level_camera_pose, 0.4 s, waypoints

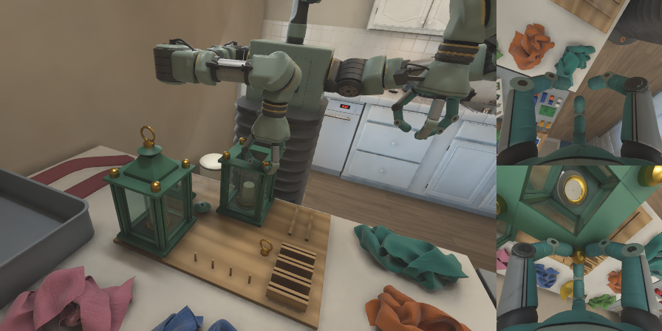R 75 320 551, 0 100 0, 96 0 -27, 22, tips 0 -20 132, 16 10 132, -17 8 132. L 386 170 488, 0 100 0, -57 0 82, 29, tips 0 23 133, 19 -11 133, -20 -11 133. Base. Camera 530, 5 50 87, 100 -9 0
R519580388500600500596500473022t500500500i500500500m500500500 L596542372500600500443500582029t500500500i500500500m500500500 B500500500

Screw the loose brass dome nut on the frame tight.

R519580388499600500576501566024t500499501i502501500m499501500
